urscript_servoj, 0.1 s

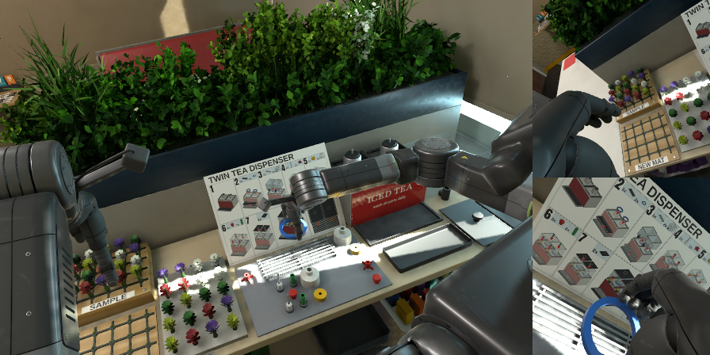R joints 84 6 -86 82 45 -92 89, 541 42 1003, 1 0 -100, 96 -26 1, 69, tips 15 6 124, 21 90 125, 4 90 125, -12 84 122, -27 83 111. L joints 9 114 22 93 110 -81 12, 378 464 1313, 0 0 -100, -100 0 0, 96, tips 15 12 123, 21 -106 124, 4 -106 125, -13 -107 122, -28 -104 102. Torso joints 342. Base. Camera -88 405 1670, 74 -36 -56, -51 -85 -13
servoj([1.4666, 0.1012, -1.4971, 1.4289, 0.7936, -1.6125, 1.5599]) # right
rq_move(71) # right
set_thumb([0.015, 0.006, 0.124]) # right
set_index([0.021, 0.090, 0.125]) # right
set_middle([0.004, 0.090, 0.125]) # right
set_ring([-0.012, 0.084, 0.122]) # right
set_little([-0.027, 0.083, 0.111]) # right
servoj([0.1615, 1.9834, 0.3890, 1.6313, 1.9268, -1.4145, 0.2113]) # left
rq_move(0) # left
set_thumb([0.015, 0.012, 0.123]) # left
set_index([0.021, -0.106, 0.124]) # left
set_middle([0.004, -0.106, 0.125]) # left
set_ring([-0.013, -0.107, 0.122]) # left
set_little([-0.028, -0.104, 0.102]) # left
set_torso([0.342])
set_base([0.000, 0.000, 0.0000])

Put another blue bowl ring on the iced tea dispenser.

servoj([1.4759, 0.2166, -1.4646, 1.4767, 0.8051, -1.6385, 1.5459]) # right
rq_move(110) # right
set_thumb([0.016, 0.028, 0.123]) # right
set_index([0.020, 0.077, 0.125]) # right
set_middle([0.004, 0.083, 0.124]) # right
set_little([-0.027, 0.086, 0.109]) # right
servoj([0.1618, 1.9826, 0.3882, 1.6317, 1.9256, -1.4142, 0.2110]) # left
set_base([0.000, 0.000, -0.0003])
